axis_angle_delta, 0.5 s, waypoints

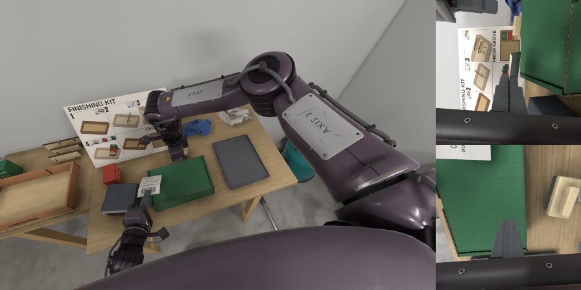R 520 41 962, 0 0 -100, 100 7 0, 0. L 402 168 955, 94 -20 -26, -25 5 -97, 0. Camera 126 -15 1566, 56 -15 -81, -25 -97 0

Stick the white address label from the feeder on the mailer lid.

right position: 0.0 -0.1 0.0
left position: 2.1 -10.7 -0.2; rotation: 0.01 0.01 1.00 5.8; gripper: 0.0
